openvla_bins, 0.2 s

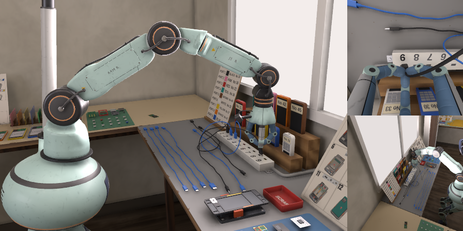R 303 107 1108, 2 95 33, 23 -32 92, 0, tips 0 -8 133, 7 6 133, -6 4 131. Base. Camera 515, -4 -96 -29

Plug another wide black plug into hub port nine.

136 126 130 129 126 136 0 128 128 128 127 127 127 129 128 128 128 128 128
